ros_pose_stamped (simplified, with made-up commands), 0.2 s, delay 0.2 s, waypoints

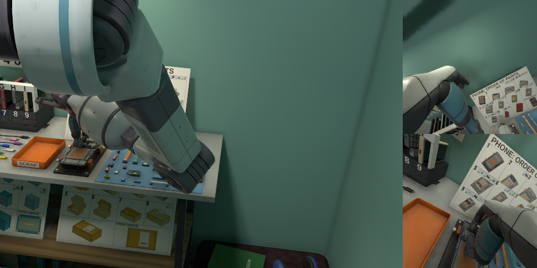R 666 -1 34, 0 0 -100, 99 -16 0, 3, tips 24 41 133, 27 74 136, 9 55 81. L 726 -4 509, 0 0 -100, -100 0 0, 119, tips 22 14 152, 30 -130 154, 6 -130 154. Camera -634 -375 707, 91 -1 -42, 2 -100 7
right_pose: {position: {x: 0.6659, y: -0.0011, z: 0.0338}, orientation: {x: -0.763, y: -0.647, z: -0.001, w: 0.000}}
right_gripper: {position: 0.0031}
right_thumb: {thumb_x: 0.0242, thumb_y: 0.0409, thumb_z: 0.1334}
right_index: {index_x: 0.0266, index_y: 0.0738, index_z: 0.1358}
right_middle: {middle_x: 0.0088, middle_y: 0.0550, middle_z: 0.0808}
left_pose: {position: {x: 0.7261, y: -0.0041, z: 0.5087}, orientation: {x: 0.707, y: -0.708, z: 0.000, w: 0.003}}
left_gripper: {position: 0.1190}
left_thumb: {thumb_x: 0.0215, thumb_y: 0.0135, thumb_z: 0.1519}
left_index: {index_x: 0.0299, index_y: -0.1297, index_z: 0.1536}
left_middle: {middle_x: 0.0058, middle_y: -0.1302, middle_z: 0.1545}

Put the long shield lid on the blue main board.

right_pose: {position: {x: 0.6660, y: -0.0012, z: 0.0338}, orientation: {x: -0.766, y: -0.642, z: -0.001, w: -0.001}}
right_gripper: {position: 0.0035}
right_thumb: {thumb_x: 0.0242, thumb_y: 0.0402, thumb_z: 0.1338}
right_index: {index_x: 0.0268, index_y: 0.0731, index_z: 0.1358}
right_middle: {middle_x: 0.0088, middle_y: 0.0550, middle_z: 0.0818}
left_pose: {position: {x: 0.7258, y: -0.0043, z: 0.5093}, orientation: {x: 0.707, y: -0.707, z: 0.000, w: 0.000}}
